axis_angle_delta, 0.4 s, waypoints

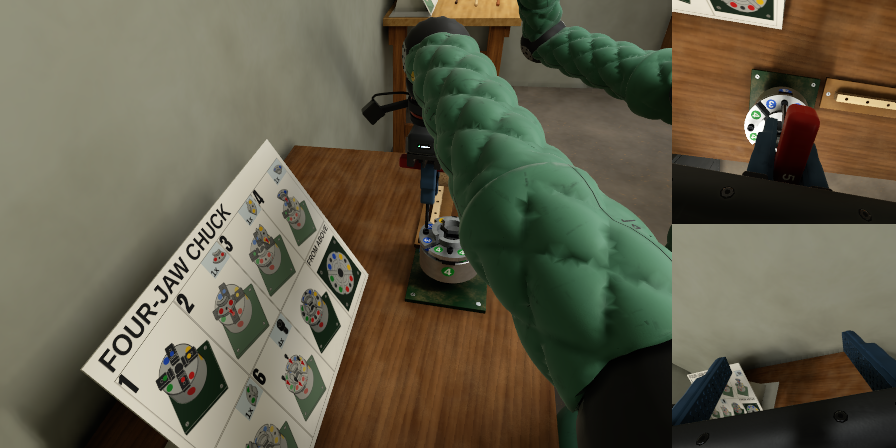R 551 -456 1308, 94 16 -29, 4 -93 -37, 110. L 609 -58 1002, 0 1 -100, -34 -94 -1, 15. Camera 711 543 1416, 6 -79 -61, -100 -2 -8

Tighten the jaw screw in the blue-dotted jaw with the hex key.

right position: 0.0 0.0 -0.1; rotation: -0.91 -0.38 0.14 0.1
left position: 0.1 -0.2 -0.1; rotation: 0.00 0.00 1.00 53.4; gripper: 0.0
